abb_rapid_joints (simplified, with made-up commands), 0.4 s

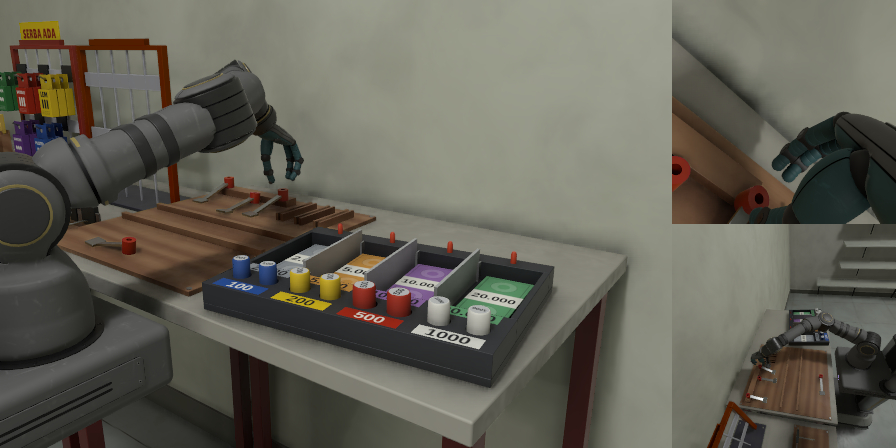R joints 21 72 85 70 -103 72 61, 643 148 64, 1 -1 -100, 99 -14 1, 33, tips 12 16 104, 18 63 105, 4 62 106. Torso joints 441. Base. Camera -234 -670 324, 76 59 -29, 61 -79 -1
MoveAbsJ [21.3,71.7,84.6,70.2,-103.4,71.5,60.9], v10, fine, tool0;
g_MoveTo 33.5;
Set_thumb [12.2,16.3,104.3];
Set_index [17.6,62.5,105.3];
Set_middle [3.9,62.2,105.6];
Set_torso [440.7];
Set_base [0.0,0.0,0.0];

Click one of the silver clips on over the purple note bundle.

MoveAbsJ [21.8,71.7,84.6,70.7,-103.5,71.4,61.0], v10, fine, tool0;
g_MoveTo 33.3;
Set_thumb [12.3,16.0,104.3];
Set_index [17.6,62.7,105.3];
Set_middle [3.9,62.3,105.6];
Set_base [0.0,-0.1,0.0];
